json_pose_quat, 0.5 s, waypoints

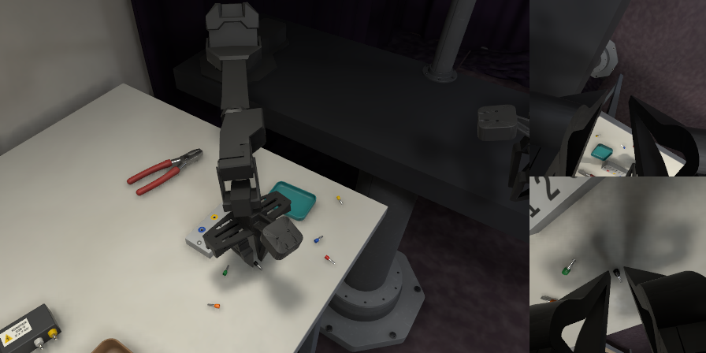R 530 -66 817, 4 17 -98, -96 28 1, 17. L 247 245 939, -5 -13 -99, 94 33 -9, 27. Camera 846 181 1433, -57 -41 -71, -58 82 -1
{"right": {"position": [0.530, -0.066, 0.817], "rotation": [0.070, -0.599, 0.796, 0.057], "gripper": 0.017}, "left": {"position": [0.247, 0.245, 0.939], "rotation": [0.018, 0.576, 0.814, -0.070], "gripper": 0.027}}

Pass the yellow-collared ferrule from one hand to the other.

{"right": {"position": [0.530, -0.066, 0.814], "rotation": [0.070, -0.600, 0.795, 0.056], "gripper": 0.014}}
